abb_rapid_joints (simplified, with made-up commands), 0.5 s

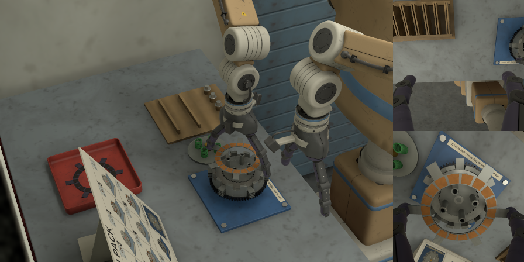R joints 106 3 -110 95 -69 13 62, 366 -77 114, 0 0 -100, -50 87 1, 126, tips 0 -78 144, 0 78 144. L joints 130 21 -110 112 -71 32 -90, 347 171 249, 0 0 -100, 0 -100 0, 126, tips 0 75 146, 0 -74 147. Torso joints 501. Base. Camera 859 921 1128, -28 -71 -64, -92 39 -3
T_ROB_R: MoveAbsJ [106.3,2.5,-110.1,94.8,-69.1,13.5,62.3], v10, fine, tool0;
T_ROB_R: g_MoveTo 126.1;
T_ROB_R: Set_thumb [0.0,-78.2,143.6];
T_ROB_R: Set_index [0.0,78.4,143.8];
T_ROB_L: MoveAbsJ [130.5,20.8,-109.8,112.4,-71.4,31.8,-89.6], v10, fine, tool0;
T_ROB_L: g_MoveTo 126.1;
T_ROB_L: Set_thumb [0.0,74.6,146.0];
T_ROB_L: Set_index [0.0,-74.1,146.5];
Set_torso [500.8];
Set_base [0.0,0.0,0.0];

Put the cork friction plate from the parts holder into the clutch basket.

T_ROB_R: MoveAbsJ [105.9,2.6,-110.4,94.7,-68.9,13.1,61.9], v10, fine, tool0;
T_ROB_R: g_MoveTo 125.2;
T_ROB_R: Set_thumb [0.0,-66.8,147.9];
T_ROB_R: Set_index [0.0,61.0,149.9];
